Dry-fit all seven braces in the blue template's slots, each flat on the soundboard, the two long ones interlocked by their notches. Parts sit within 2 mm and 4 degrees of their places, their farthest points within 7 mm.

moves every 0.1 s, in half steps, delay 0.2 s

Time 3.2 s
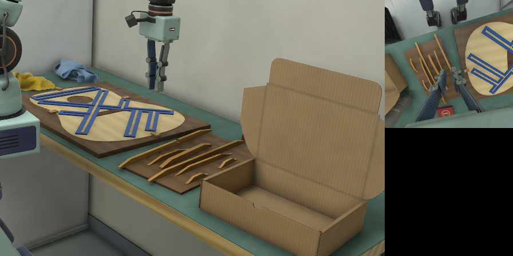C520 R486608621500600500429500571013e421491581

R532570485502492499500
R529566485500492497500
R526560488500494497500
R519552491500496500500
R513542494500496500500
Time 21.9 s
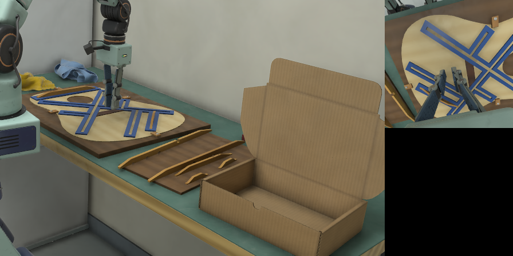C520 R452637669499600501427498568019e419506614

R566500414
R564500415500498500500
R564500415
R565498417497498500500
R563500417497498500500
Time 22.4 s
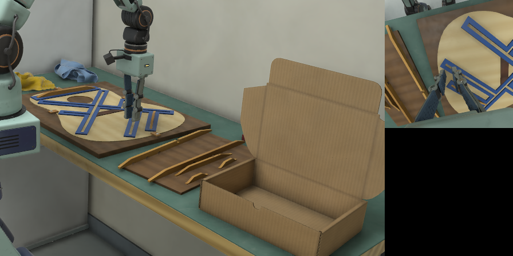C520 R470637645500600501426499567019e428502602

R563502417
R566500414500498500500
R566500414
R564500415
R564500415499498498500
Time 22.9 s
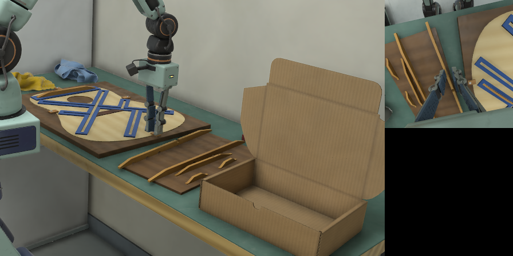C520 R488637621499600501425499566019e437501592

R564500415
R566500414
R563504417
R556510427499498498500
R544516441
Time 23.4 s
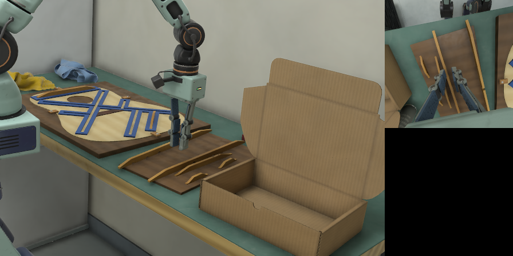C520 R506637598500600501424499565019e447503582

R531520460e526518491
R519520476e519516497
R509516489e511510501
R502510496e504504502
Re501500502
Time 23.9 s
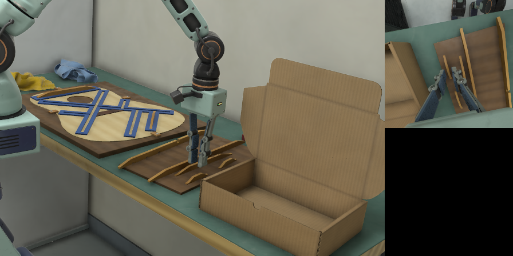C520 R517641584500600501423500564019e455508576

hold
hold
hold
R501506502500498500500
R500514500
R500520500
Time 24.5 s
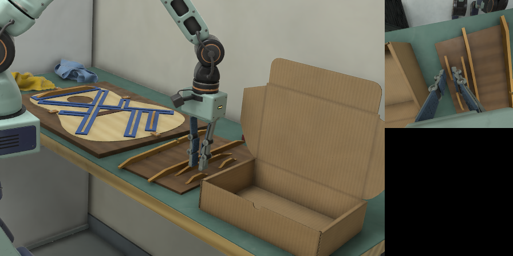C520 R517643583500600500423500564019e456509577

R500524500
R500524500
R500518500
R500510500
R500506500
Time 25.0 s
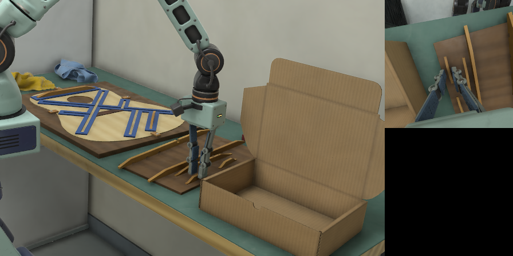C520 R517648583500600500423500563019e459512577

hold
hold
R498500501500500500481
hold
hold
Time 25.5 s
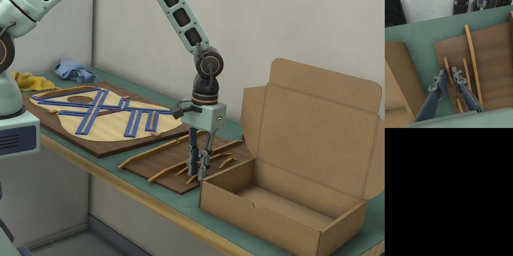C520 R517650583500600500423500563019e460513577

hold
hold
hold
hold
hold
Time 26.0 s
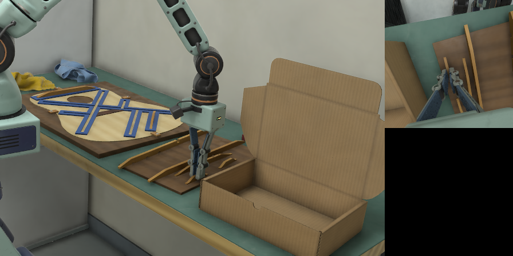C520 R517650583500600500423500563006e460513577

R500488500
R500476500
R497462505
R493452514500498500500
R487452530500494500500
R477460549501490502500
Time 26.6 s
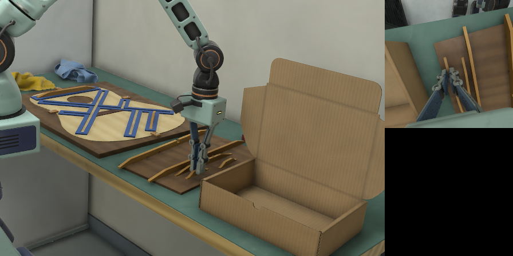C520 R517645584501600501423500563006e457510577

R467474571501488502500
R458490586500488500500
R455498597500486500500
R453500602500484500500
R453500602501484502500
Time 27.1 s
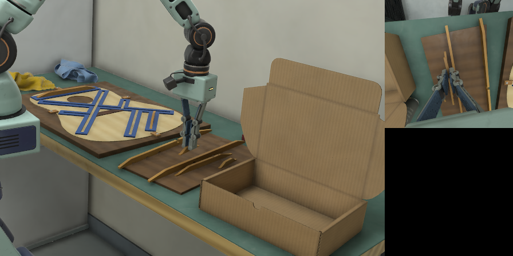C520 R509636599500600501417500556006e448504582

R452500600501486502500
R453500599500486500500
R453500602500486500500
R453500602501486502500e478512548
R453500599501486502500e478514548
